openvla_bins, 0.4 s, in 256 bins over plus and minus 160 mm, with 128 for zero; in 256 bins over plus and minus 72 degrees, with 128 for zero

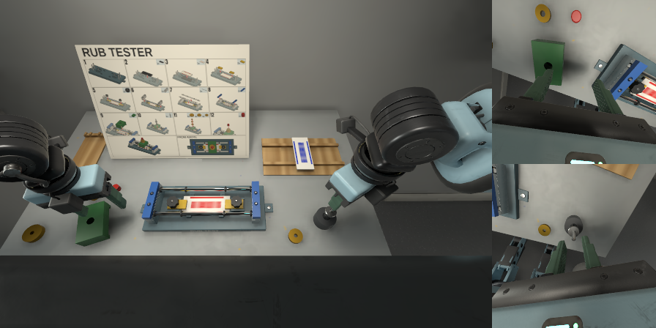R 195 72 418, 1 55 83, 87 -41 27, 28. L -320 95 457, 0 56 83, 97 -19 12, 72. Base. Head 0 56. Camera 514, 0 -56 -83

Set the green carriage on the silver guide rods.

128 128 128 128 128 128 65 92 147 139 127 122 120 167 128 128 128 128 128
